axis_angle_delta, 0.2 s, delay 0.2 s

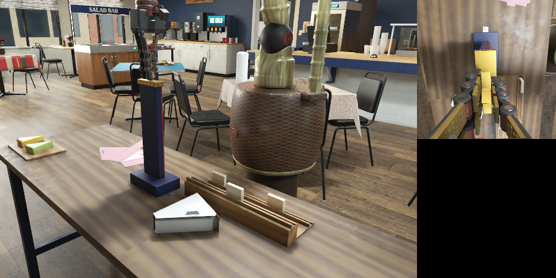R 574 166 383, 0 0 -100, -90 -43 0, 11. Base. Camera 760 1163 511, -34 -88 -32, -94 35 1

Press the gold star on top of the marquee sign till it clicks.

position: -0.3 0.0 -1.3; rotation: -0.66 0.74 -0.10 0.2; gripper: 0.0
base: 0.0 0.0 0.0
